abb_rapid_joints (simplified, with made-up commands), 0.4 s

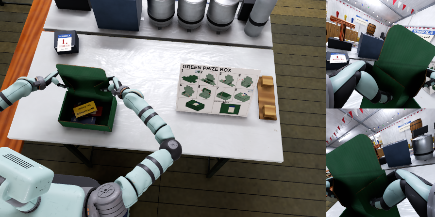R joints 62 55 -57 89 102 -20 56, 611 -81 959, -3 91 -42, 100 2 -3, 20, tips 12 16 104, 18 49 105, 3 49 105. L joints 60 51 -52 85 111 -28 46, 615 76 959, -8 -90 -42, -100 7 3, 27, tips 12 -9 104, 17 -49 104, 4 -49 105. Torso joints 225. Base. Camera 8 -403 2111, 40 2 -91, 9 -100 2
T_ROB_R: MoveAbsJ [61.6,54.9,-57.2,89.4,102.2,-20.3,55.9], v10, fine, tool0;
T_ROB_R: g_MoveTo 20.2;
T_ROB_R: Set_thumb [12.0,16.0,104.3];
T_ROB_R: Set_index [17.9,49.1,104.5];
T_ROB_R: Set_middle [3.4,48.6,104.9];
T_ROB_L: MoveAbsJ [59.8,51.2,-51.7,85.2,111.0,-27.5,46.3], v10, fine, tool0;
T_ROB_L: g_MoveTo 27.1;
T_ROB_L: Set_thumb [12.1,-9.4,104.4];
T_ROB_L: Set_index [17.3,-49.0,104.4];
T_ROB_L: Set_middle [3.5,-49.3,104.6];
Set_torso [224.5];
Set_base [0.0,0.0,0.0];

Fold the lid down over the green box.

T_ROB_R: MoveAbsJ [60.0,55.1,-56.6,95.1,61.7,-20.8,98.2], v60, fine, tool0;
T_ROB_R: g_MoveTo 1.2;
T_ROB_R: Set_thumb [13.3,28.4,103.0];
T_ROB_R: Set_index [16.8,40.5,103.2];
T_ROB_R: Set_middle [3.3,41.3,103.6];
T_ROB_L: MoveAbsJ [64.1,55.1,-61.3,91.4,74.6,-16.7,84.8], v100, fine, tool0;
T_ROB_L: g_MoveTo 0.0;
T_ROB_L: Set_thumb [13.2,-29.7,101.2];
T_ROB_L: Set_index [16.7,-33.1,99.5];
T_ROB_L: Set_middle [3.5,-38.5,101.9];
